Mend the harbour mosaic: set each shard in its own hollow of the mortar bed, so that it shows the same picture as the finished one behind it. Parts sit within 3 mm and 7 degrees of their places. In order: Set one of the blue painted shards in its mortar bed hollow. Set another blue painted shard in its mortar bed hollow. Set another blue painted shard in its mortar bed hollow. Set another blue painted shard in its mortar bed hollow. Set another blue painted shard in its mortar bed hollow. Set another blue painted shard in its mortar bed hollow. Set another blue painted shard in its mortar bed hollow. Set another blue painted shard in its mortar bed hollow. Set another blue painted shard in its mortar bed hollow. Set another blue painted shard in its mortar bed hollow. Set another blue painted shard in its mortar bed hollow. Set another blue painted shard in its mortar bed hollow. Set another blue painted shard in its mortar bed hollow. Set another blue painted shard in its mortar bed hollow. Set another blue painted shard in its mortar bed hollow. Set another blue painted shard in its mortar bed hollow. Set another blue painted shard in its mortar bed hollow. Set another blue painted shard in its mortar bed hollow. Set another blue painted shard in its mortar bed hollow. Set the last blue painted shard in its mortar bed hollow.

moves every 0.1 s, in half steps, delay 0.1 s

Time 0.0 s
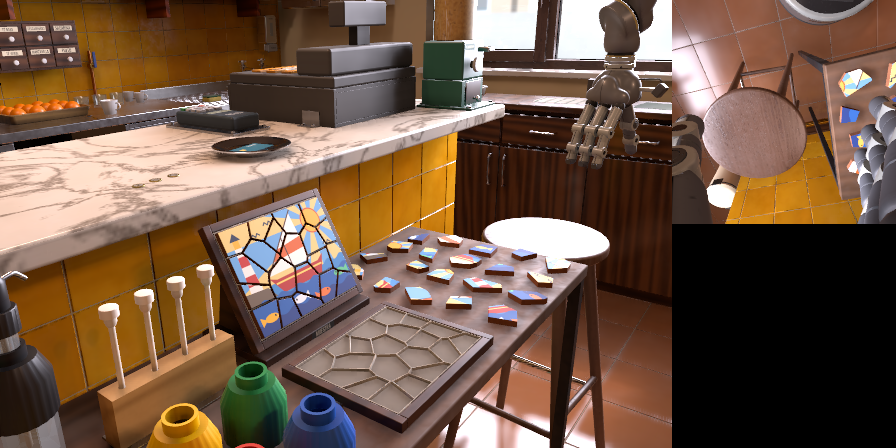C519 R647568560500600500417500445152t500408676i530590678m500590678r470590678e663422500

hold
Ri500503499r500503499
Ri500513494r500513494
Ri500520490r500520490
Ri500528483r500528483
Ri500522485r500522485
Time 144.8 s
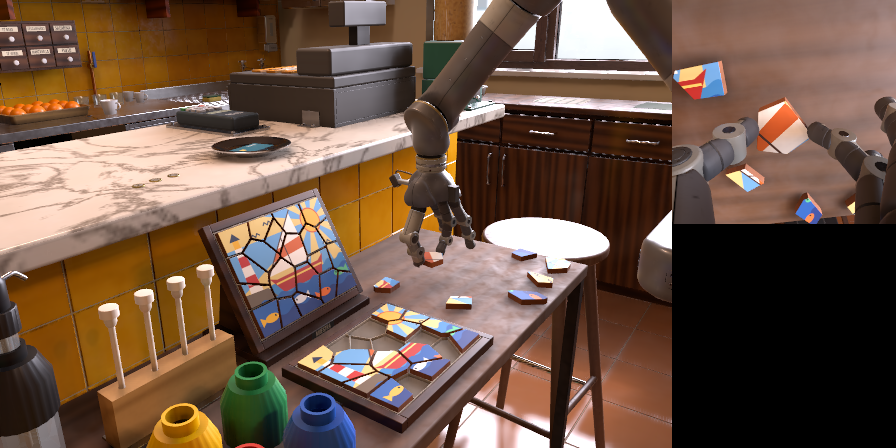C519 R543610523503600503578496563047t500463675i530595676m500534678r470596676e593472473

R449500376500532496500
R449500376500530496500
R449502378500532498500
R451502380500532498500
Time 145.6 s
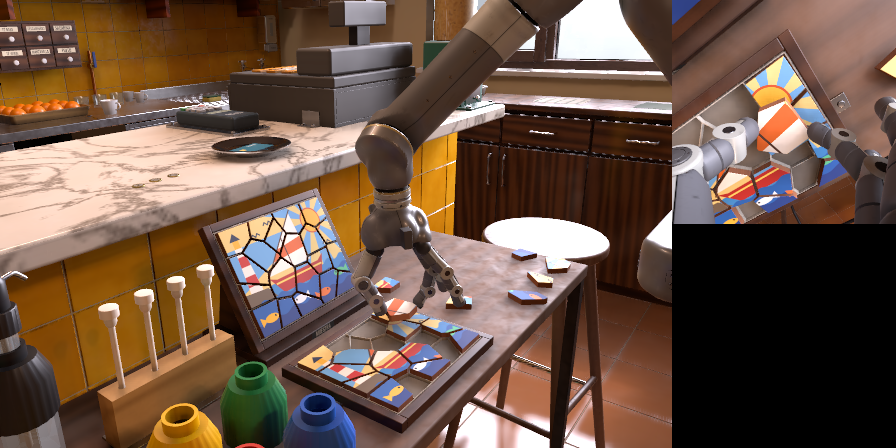C519 R520611467508600502598491518047t500463675i530595676m500534678r470596676e585479439

R480506448498514500500
R488506469498508500500
R495504488
R498500496500502500500
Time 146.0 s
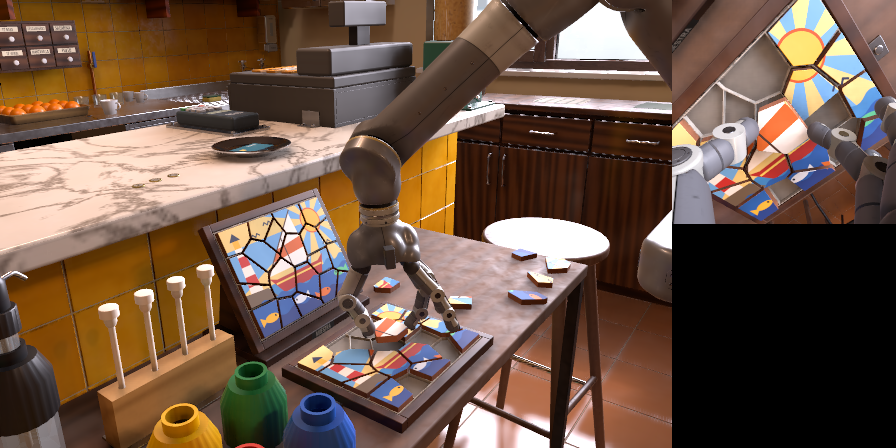C519 R516613457509600501599491509047t500463675i530595676m500534678r470595676e583482435

hold
R500500500
hold
hold
R500502500
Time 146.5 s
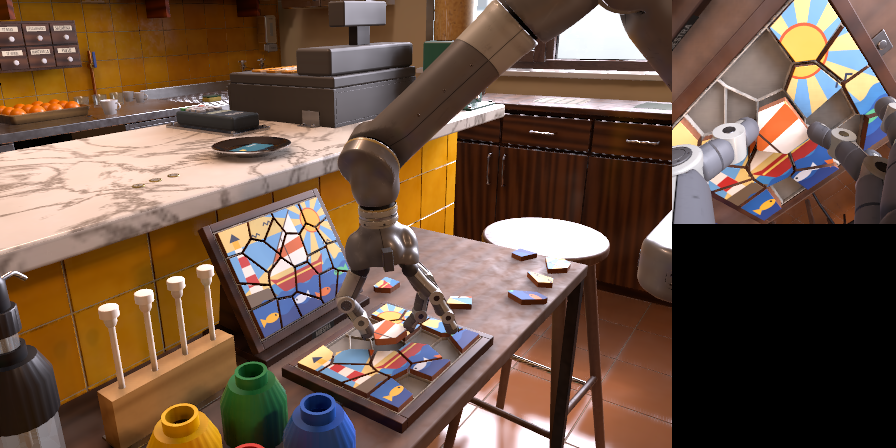C519 R515613457509600501599491508047t500463675i530595676m500534678r470595676e583482435

R500506502
R500510502
R500514500
R500514500
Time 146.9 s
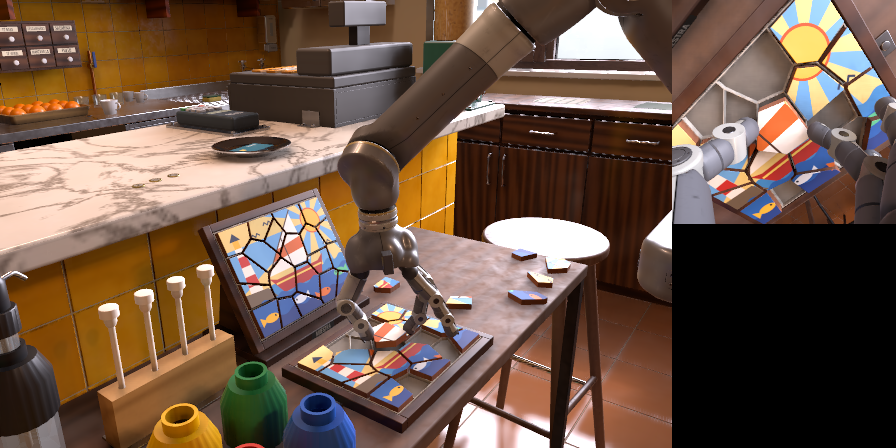C519 R515615457509600501599491508047t500463675i530595676m500534678r470595676e583483435

R500510502
R500506502
R500504500t500504500m500493499
Rt500501500m500498500
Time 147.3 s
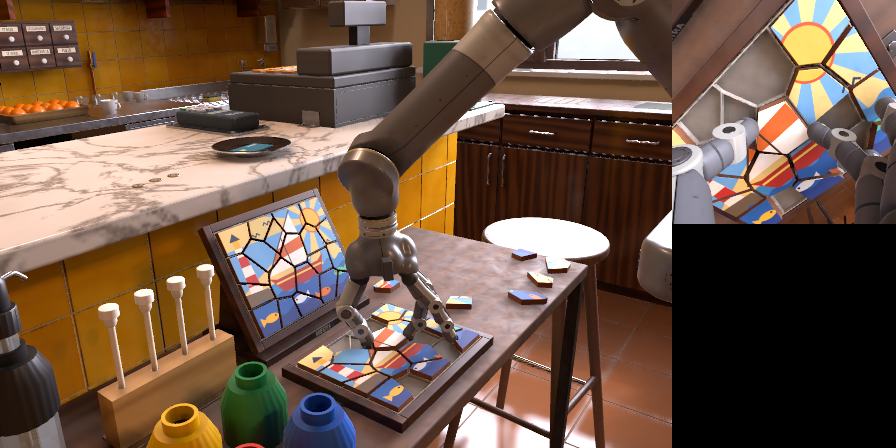C519 R515617457509600501599491508047t500463675i530595676m500534678r470595676e581484435

Rt500499500m500501500
Rt500498500m500502500
Rt500497500m500503500
Rt500497500m500504500
